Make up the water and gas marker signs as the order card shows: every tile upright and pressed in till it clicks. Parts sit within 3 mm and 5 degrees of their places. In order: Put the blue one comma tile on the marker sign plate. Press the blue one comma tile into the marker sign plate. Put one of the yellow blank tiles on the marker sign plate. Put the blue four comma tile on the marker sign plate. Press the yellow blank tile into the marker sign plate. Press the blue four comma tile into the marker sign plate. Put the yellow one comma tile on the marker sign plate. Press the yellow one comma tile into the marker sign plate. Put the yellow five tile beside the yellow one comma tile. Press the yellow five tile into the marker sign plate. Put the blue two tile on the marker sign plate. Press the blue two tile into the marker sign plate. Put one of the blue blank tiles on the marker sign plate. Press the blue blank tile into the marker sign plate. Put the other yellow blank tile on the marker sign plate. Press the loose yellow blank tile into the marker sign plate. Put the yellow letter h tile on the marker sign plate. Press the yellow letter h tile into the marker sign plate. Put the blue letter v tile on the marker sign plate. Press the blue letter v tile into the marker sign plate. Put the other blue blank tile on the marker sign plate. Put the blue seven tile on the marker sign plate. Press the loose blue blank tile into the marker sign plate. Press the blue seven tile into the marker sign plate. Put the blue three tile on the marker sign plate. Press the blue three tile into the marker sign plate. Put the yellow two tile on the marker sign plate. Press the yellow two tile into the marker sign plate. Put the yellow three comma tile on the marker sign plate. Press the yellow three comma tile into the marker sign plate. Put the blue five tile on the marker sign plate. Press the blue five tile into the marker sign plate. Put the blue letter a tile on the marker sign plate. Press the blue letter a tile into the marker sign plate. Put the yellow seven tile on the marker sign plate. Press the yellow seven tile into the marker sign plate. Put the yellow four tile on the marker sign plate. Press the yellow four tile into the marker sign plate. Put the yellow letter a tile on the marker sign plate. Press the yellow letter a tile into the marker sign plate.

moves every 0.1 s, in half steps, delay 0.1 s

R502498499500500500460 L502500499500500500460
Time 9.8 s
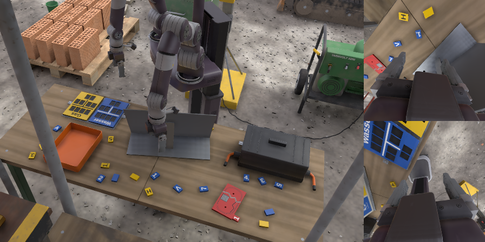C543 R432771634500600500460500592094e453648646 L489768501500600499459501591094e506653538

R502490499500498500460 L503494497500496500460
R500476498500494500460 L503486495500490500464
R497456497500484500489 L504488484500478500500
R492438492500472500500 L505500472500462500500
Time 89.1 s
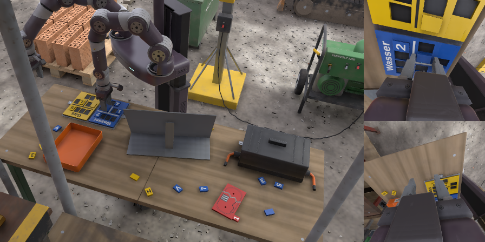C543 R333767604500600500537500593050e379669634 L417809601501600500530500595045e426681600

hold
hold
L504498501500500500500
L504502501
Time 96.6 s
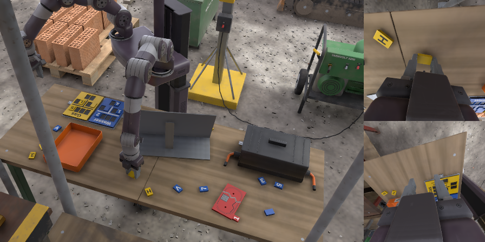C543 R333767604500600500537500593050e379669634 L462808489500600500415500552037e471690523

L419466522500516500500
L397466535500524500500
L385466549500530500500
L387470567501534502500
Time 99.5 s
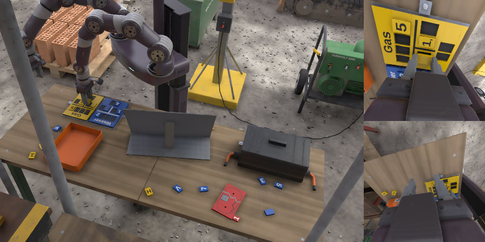C543 R333767604500600500537500593050e379669634 L391806609501600500531500595037e419685605

hold
L504500499
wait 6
L502504499500500502500
L500512498
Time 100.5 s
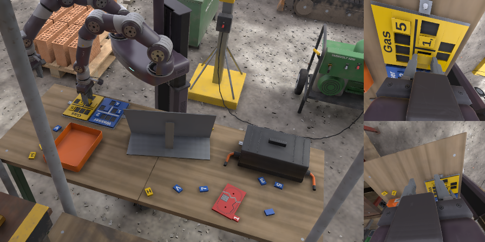C543 R333767604500600500537500593050e379669634 L391806609501600500531500595037e419685605

L500516498
L500516498
L502514500
L502510500500500500510
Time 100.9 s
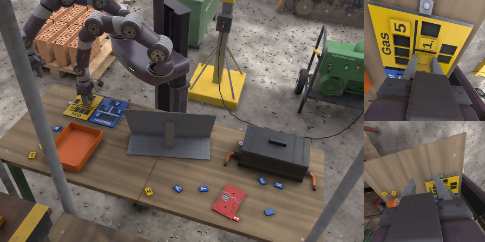C543 R333767604500600500537500593050e379669634 L390810609500600500531500595037e419688605

L502506500500500500508
L502500500
L502488499
L504478499
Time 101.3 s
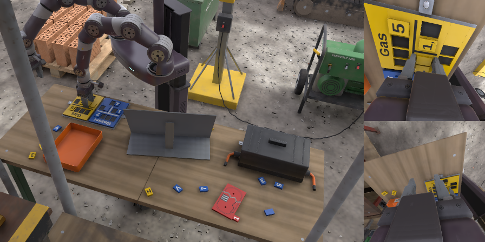C543 R333767604500600500537500593050e379669634 L391811609500600500531500595045e418689605

L504482499
hold
hold
L500500500500500500479
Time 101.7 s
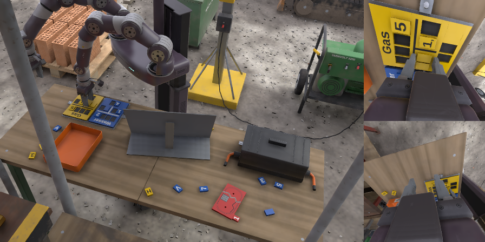C543 R333767604500600500537500593050e379669634 L391808609500600500531500595045e419687605

hold
hold
hold
hold
L504506501
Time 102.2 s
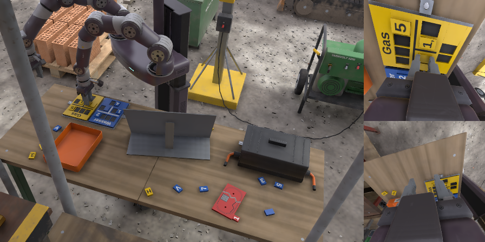C543 R333767604500600500537500593050e379669634 L391809609500600500531500595024e419687605

L504516501
L502522499
L502524499
L502524499
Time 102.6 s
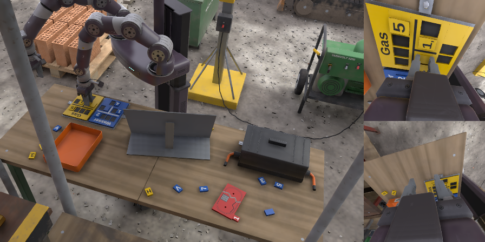C543 R333767604500600500537500593050e379669634 L391810609500600500531500595024e418688605

hold
hold
hold
hold
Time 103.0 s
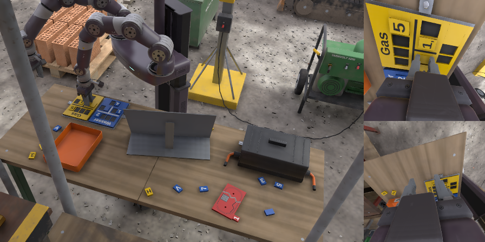C543 R333767604500600500537500593050e379669633 L391810609500600500531500595024e418688605

L502512499
L503498497
L507484489
L510470476500498500526
L521462456500494502500
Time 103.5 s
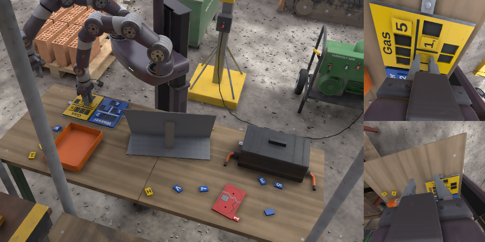C543 R332768604500600500537500593050e379669634 L391808608500600500530500595025e419687604

L528462435500492502500
L536464412500490500500
L538466392500486498500
L543470381500484498500
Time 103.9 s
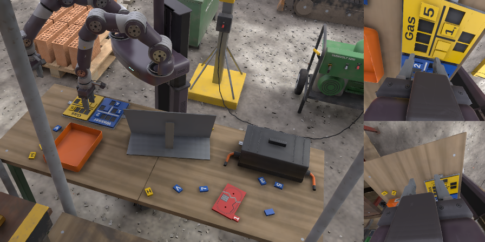C543 R333767604500600500536500593050e379669634 L396801592499600500524500597050e422679595

L546472377498484500500
L545476375498484500500
L545478373498484500500
L544484371498484500500
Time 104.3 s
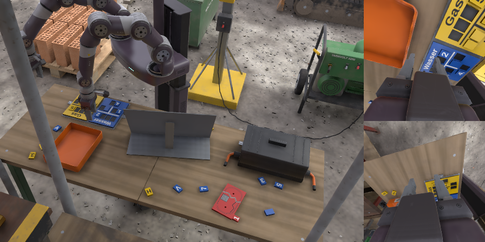C543 R333767604500600500537500593050e379669634 L405795566499600501513499599050e428672576

L540488370498484500500
L536496369498484500500
L536502369498484500500
L538506369499484498500
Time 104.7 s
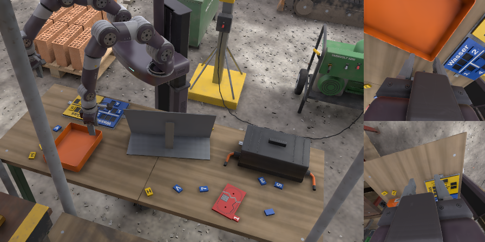C543 R333767604500600500537500593050e379669634 L412794538499600501501499600050e437672558

L541506372498484500500
L558506380498484500500
L578508391498484500500
L595510404498484500500
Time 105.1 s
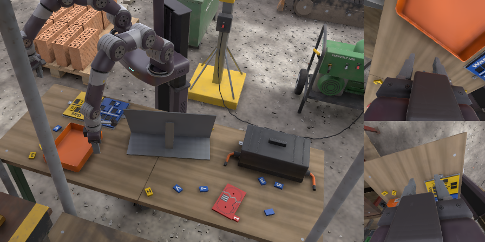C543 R333767604500600500537500593050e379668634 L422795512500600501490499599050e445677542

L604510412496484499500
L608510417496484499500
L611512422498484500500
L613512424498484500500
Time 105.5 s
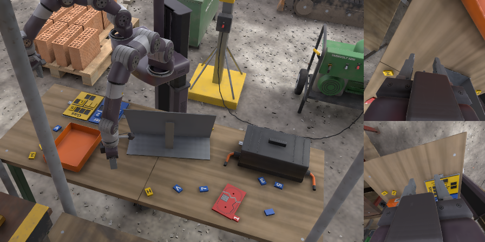C543 R333767604500600500536500593050e379668634 L444798494499600500478499598050e459681531

L612514428499484498500
L605516433499484498500
L597516439499484498500
L583514448498486500500
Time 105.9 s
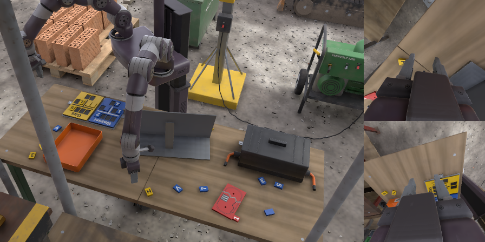C543 R333767604500600500537500593050e379669634 L466801478499600501467499594050e474688522

L568514459498488500500
L550514471498492500500
L535514482499496498500
L519508490
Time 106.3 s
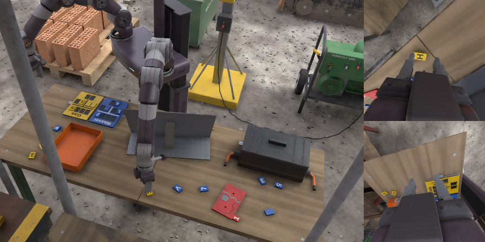C543 R333767604500600500537500593050e379669634 L479805470499600500460499592050e483696518

L507506498
hold
hold
hold
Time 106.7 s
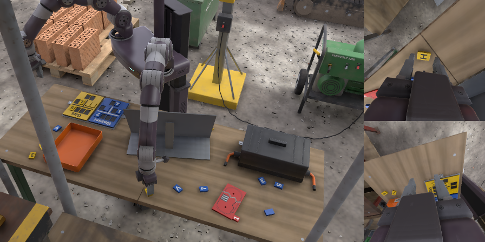C543 R333767604500600500537500593050e379669634 L481806469500600500460500592050e484698518

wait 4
L499496506
hold
hold
hold
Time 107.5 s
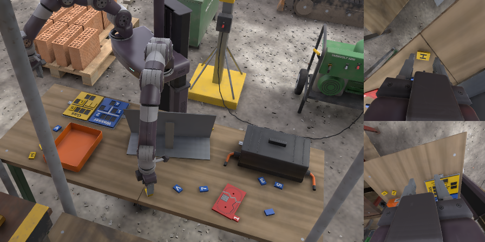C543 R333767604500600500537500593050e379669634 L480806469500600500460500592050e484698518

L503510503500498500500
L505520503500496502500
L505524503
L504522501
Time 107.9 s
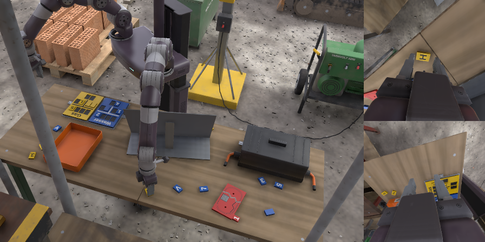C543 R333767604500600500537500593050e379669634 L481809470500600500459500591050e485700517

L501516502
L500508502
hold
L501498502500500500476
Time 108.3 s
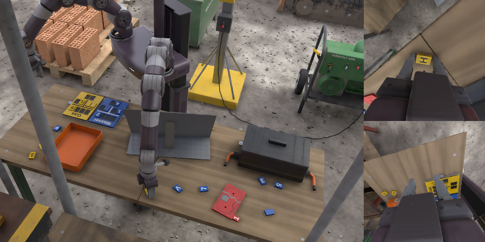C543 R333767604500600500537500593050e379669634 L481812469499600500458500591050e485703517

hold
hold
hold
L500494502
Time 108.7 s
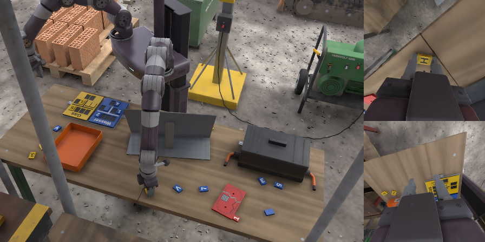C543 R333767604500600500537500593050e379669634 L481813469499600500458500591037e485703517

L500486502
L497474503
L487466511
L472462522500502500500
